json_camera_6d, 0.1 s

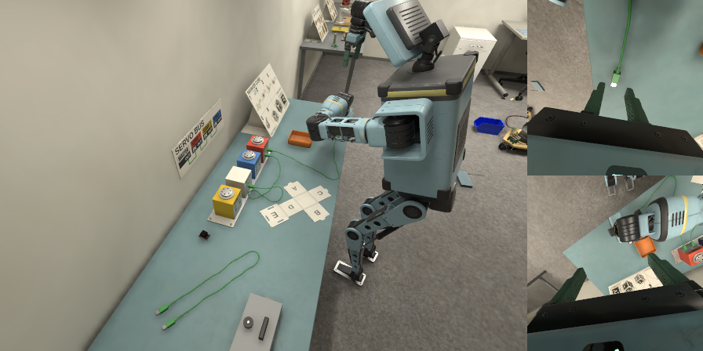R 413 -548 1268, 0 72 69, -61 54 -57, 110. L 430 -266 1517, 12 55 83, -89 -31 33, 36. Base. Camera 914, 0 -73 -69
{"right": {"position": [0.413, -0.548, 1.268], "rotation": [0.789, 0.425, -0.444, -0.614, 0.542, -0.573], "gripper": 0.110}, "left": {"position": [0.430, -0.266, 1.517], "rotation": [-0.435, 0.777, -0.454, -0.893, -0.307, 0.329], "gripper": 0.036}, "base": [0.000, 0.000, 0.000]}

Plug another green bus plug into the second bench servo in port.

{"right": {"position": [0.413, -0.548, 1.268], "rotation": [0.789, 0.425, -0.444, -0.614, 0.542, -0.573], "gripper": 0.110}, "left": {"position": [0.429, -0.250, 1.531], "rotation": [-0.442, 0.776, -0.449, -0.889, -0.315, 0.332], "gripper": 0.036}, "base": [0.000, 0.000, 0.000]}
